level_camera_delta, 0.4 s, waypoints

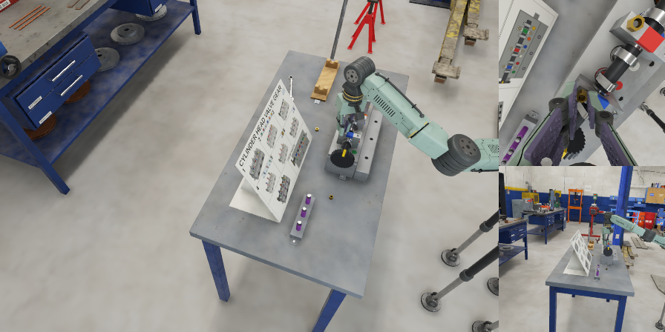R 309 927 862, 0 100 0, 98 0 20, 12. Base. Camera 1107, -2 80 60, 100 3 0

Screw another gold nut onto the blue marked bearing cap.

R498500500500610500495 B500500500
